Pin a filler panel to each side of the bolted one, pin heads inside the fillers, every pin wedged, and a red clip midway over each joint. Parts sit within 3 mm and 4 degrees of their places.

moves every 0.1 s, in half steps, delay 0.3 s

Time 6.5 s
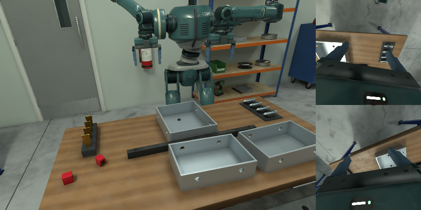C527 R487563492501600499600499504110e448478549 L579566494501600500600499504110e650514517

hold
R500504500 L500504500
R500518500e500518500 L500518500e500518500
R500534500e500536500 L500534500e500536500
R500546500e500544498 L500546500e500546500
R500550500e499542496 L500550500e500544500
R500544500e500540498 L500544500e500540500
R500540500e500538500 L500538500e500538500
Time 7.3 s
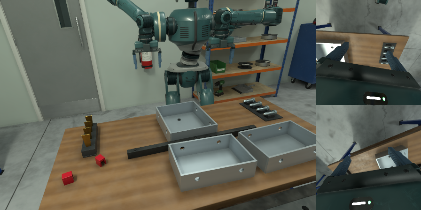C527 R487569492501600499600500504110e448482549 L579571494501600500600499504110e650518517

R500536500e500538502 L500536500e500538500
R500536500e500540502 L500538500e500538500
R500528500e499538504 L500528500e500534500
R500514500e499524504 L500514500e500520500
R500504500e500506502
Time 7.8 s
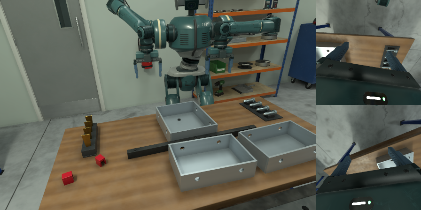C527 R487581492501600499600499504110e448493548 L579583494501600500600499504110e650530516

hold
hold
hold
hold
B501498501
